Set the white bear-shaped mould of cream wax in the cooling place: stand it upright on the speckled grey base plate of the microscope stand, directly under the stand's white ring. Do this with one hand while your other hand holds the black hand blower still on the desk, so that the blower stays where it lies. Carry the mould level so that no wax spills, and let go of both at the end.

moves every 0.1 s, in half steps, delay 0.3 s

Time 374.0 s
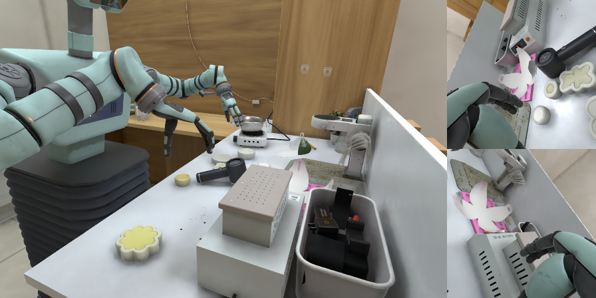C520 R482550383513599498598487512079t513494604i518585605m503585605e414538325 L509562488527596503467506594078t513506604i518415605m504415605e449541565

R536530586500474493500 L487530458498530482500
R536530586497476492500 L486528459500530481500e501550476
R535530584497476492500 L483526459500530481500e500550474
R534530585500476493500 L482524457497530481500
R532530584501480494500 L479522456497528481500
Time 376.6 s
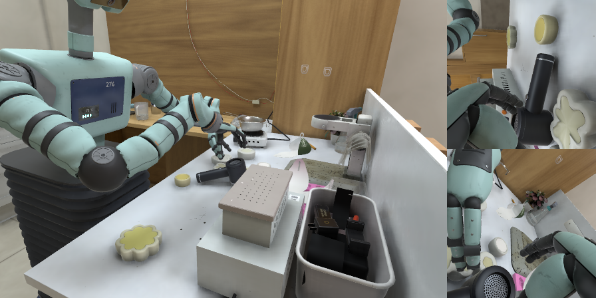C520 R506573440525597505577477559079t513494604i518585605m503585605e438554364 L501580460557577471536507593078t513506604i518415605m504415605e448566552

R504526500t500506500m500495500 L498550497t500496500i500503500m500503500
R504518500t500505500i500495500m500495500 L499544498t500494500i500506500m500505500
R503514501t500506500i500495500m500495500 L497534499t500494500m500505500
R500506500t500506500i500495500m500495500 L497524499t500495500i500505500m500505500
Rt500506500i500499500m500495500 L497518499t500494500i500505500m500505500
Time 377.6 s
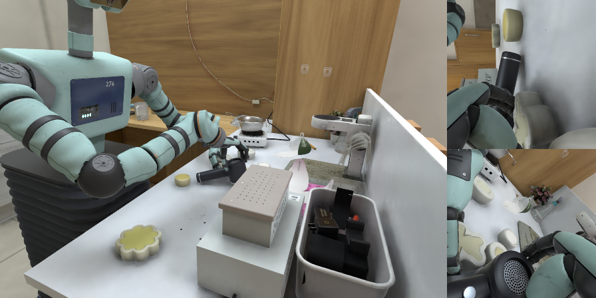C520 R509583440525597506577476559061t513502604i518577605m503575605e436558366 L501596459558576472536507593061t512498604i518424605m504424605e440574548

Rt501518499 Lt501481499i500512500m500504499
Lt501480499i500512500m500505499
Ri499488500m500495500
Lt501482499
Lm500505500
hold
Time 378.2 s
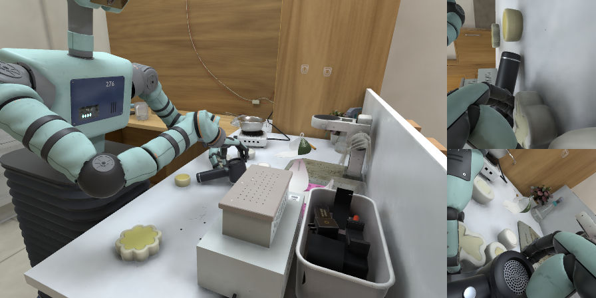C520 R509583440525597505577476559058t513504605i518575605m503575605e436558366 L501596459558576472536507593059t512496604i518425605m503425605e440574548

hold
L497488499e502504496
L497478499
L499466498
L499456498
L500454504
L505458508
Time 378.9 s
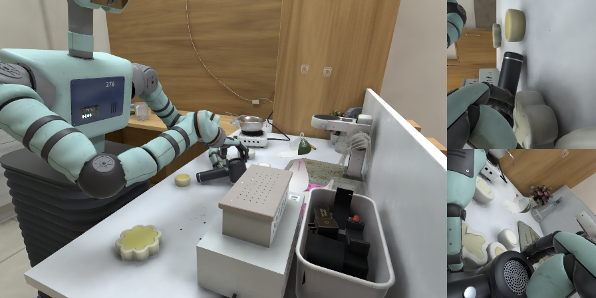C520 R509583440525597505577476559058t513504605i518576605m503575605e436558366 L501594459558576472536507593059t512496604i518425605m503425605e441574548

L509470511
L509482511
hold
L500494500
hold
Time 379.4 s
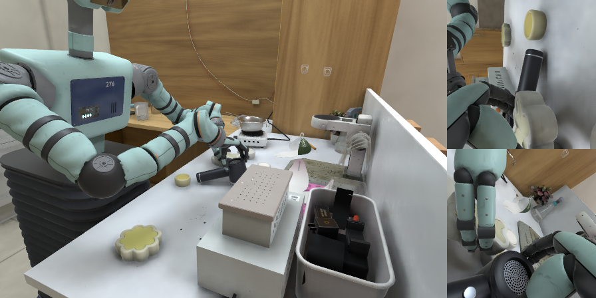C520 R509583440525597505577476559058t513504605i518576605m503575605e436558366 L503584461558576472536507593059t512496604i518425605m503425605e446567551

hold
L503496505
L510494512
L517494520500498500500e499498503
L525494524500496500500
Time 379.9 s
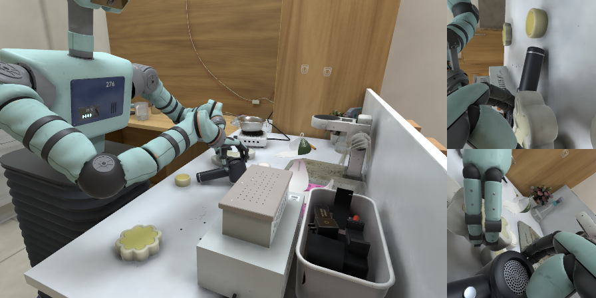C520 R509583440525597505577476559058t513504605i518576605m503575605e436558366 L504584462558576472536507593059t512496604i518425605m503425605e447567552

L533496526500494500500
L541496523502492499500
L549496521502490499500
L553498516500488500500
L556498509499486498500
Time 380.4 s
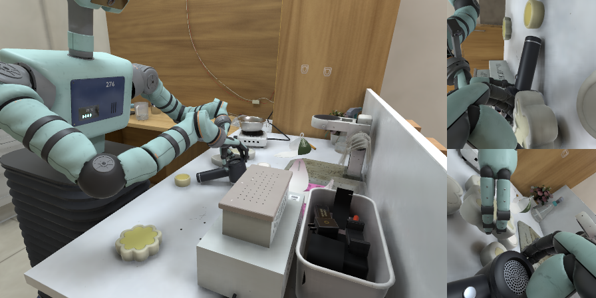C520 R509583440525597505577476559058t513504605i518576605m503575605e436558366 L511584468559576473533507594059t512496604i518425605m503425605e448565553

L557498504501486497500
L561498499502484499500e536510467
L568496494500482500500
L571498488500480500500
L573498484502480499500
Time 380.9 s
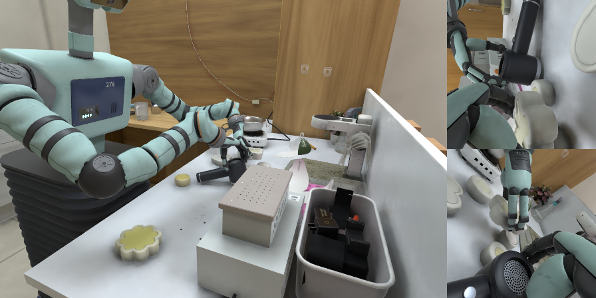C520 R509583440525597505577476559058t513504605i518576605m503575605e436558366 L526584472562576480523507597059t512496604i518425605m503425605e453565550

L578498481501478497500
L585498476501476497500
L589498472500478500500e554504425
L590498470500478500500
L588498470501480497500
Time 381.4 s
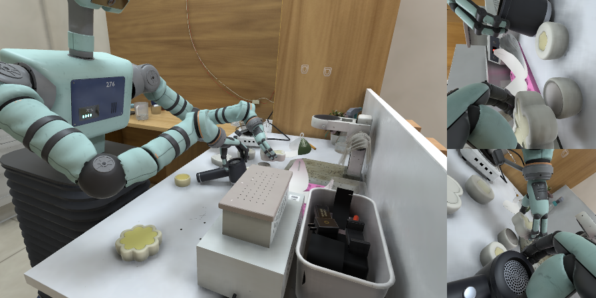C520 R509583440525597505577477559058t513504605i518576605m503575605e436558366 L550585469564576493503507600059t512496604i518425605m503425605e468566535

L583496473501484497500
L571496478501490497500
L559498481
L547498484
L535500487
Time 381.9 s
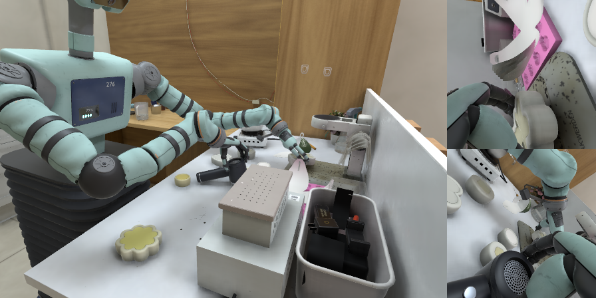C520 R509583440525597505577476559058t513504605i518576605m503575605e436558366 L572586463564577503487507599059t512496604i518425605m503425605e480564519

L519506493502498499500
L506510494
L501510497
L497508499
L497504499
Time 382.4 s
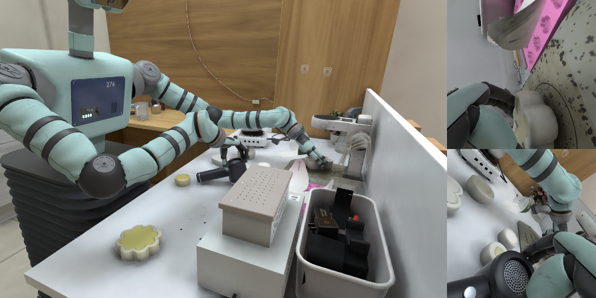C520 R509583440525597505577476559058t513504605i518576605m503575605e436558366 L585588459564576505485507599059t512496604i518425605m503425605e487558507

hold
hold
Lt502487500i499509500m501504500
Lt501496500i500503500m500501500
Lt500501500i500499500m500499500
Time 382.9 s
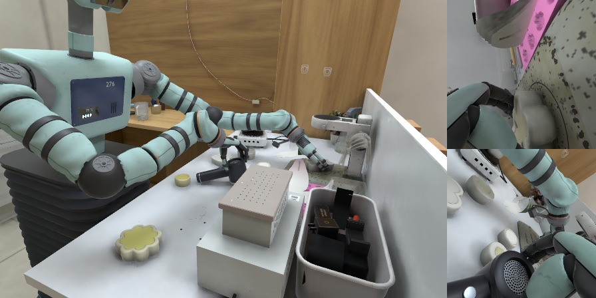C520 R509583440525597506577476559058t513504605i518576605m503575605e436558366 L585590459565576505484507599059t512497604i517424605m504425605e487558506

Lt500501500i500499500m500499500
Lt500502500i500498500m500498500
Lt500502500i500498500m500497500
Lt500506500i500495500m500494500
Lt501508500i500492500m500491500
Lm500493500
Li500497500
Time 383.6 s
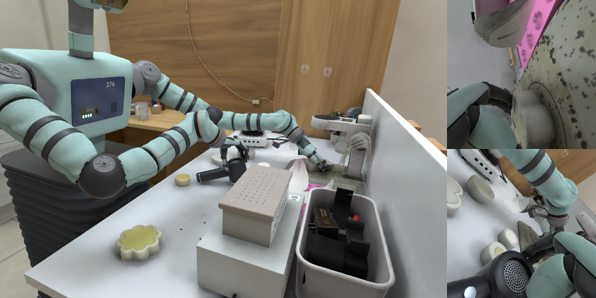C520 R509583440525597505577476559058t513504605i518576605m503575605e436558366 L585591459565576505485506599067t512500604i518421605m503421605e487558506

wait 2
Rt500513500i500491500m500496500
Rt500504500i500497500m500499500
Rt500499500i500501500m500501500
Rt500499500i500501500
Rt500499500i500502500m500502500
Rt500498500i500502500m500503500
Rt500494500i500506500m500506500
Rt500492500i500507500m500508500
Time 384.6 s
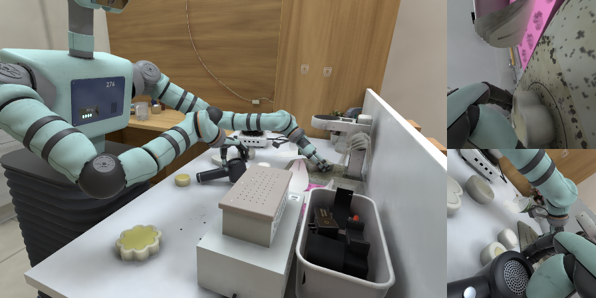C520 R509583440525597505577476559062t513502605i518577605m503576605e436558366 L585591459565576505485506599080t513507604i518414605m503414605e487558506

Ri500505500
hold
L494494499
L486488500
L476482499
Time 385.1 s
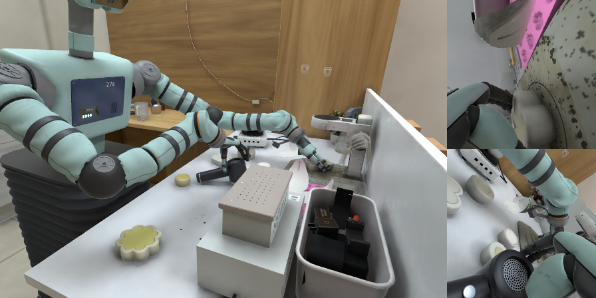C520 R509583440525597506577476559078t512494605i518585605m503584606e436558366 L585591459565576505485506599080t513507604i518414605m503414605e487558506

L461472499
R497494499 L449466502
R494486499 L439464513
R489474498 L435466528
R486460497 L438472533e469514551
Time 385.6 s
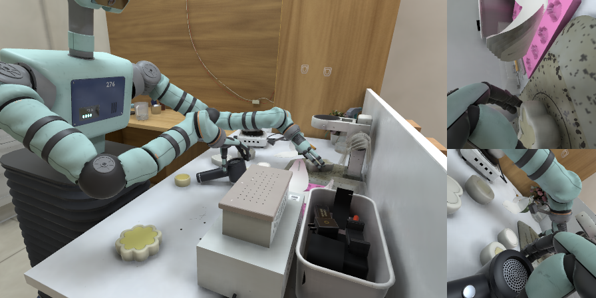C520 R509582440525597506577476559079t512494604i518585605m503585605e436558366 L578586459565576505484506599080t513507604i518414605m503414605e484562513

R480450494 L445476533
R471450488 L458482527
R464456485 L471486518
R468466483 L484492508
R475476487
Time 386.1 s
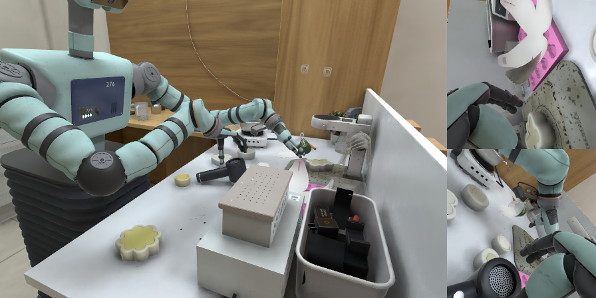C520 R505572439526596506577476559079t513494605i518585605m503585605e437555363 L563579467565576505484506599080t513507604i518414605m503414605e475565528

R484488494
L498496501
hold
hold
hold
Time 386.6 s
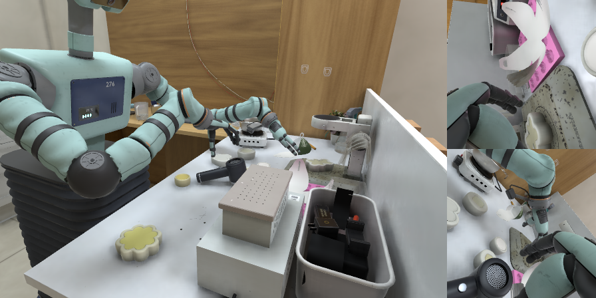C520 R500568436525597506577476559079t513494605i518585605m503585605e436554359 L561579468565576505485506599080t513507604i518414605m503414605e474564530

hold
hold
hold
hold
hold
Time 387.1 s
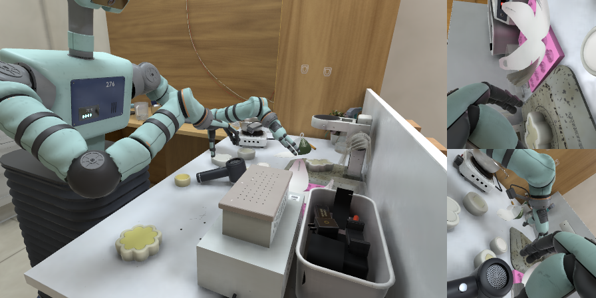C520 R500568436525597505577476559079t513494605i518585605m503585605e436554359 L561579468565576505485506599080t513507604i518414605m503414605e474564530

hold
hold
hold
hold
hold
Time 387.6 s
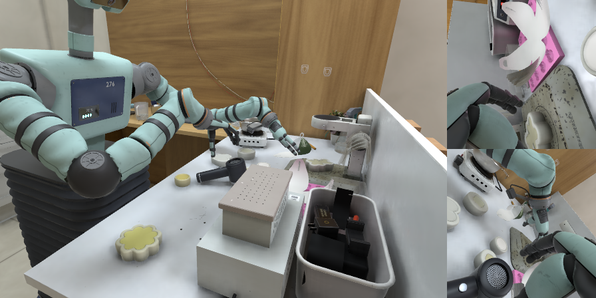C520 R500568436525597505577476559079t513494605i518585605m503585605e436554359 L561579468565576505485506599080t513507604i518414605m503414605e474564530

done
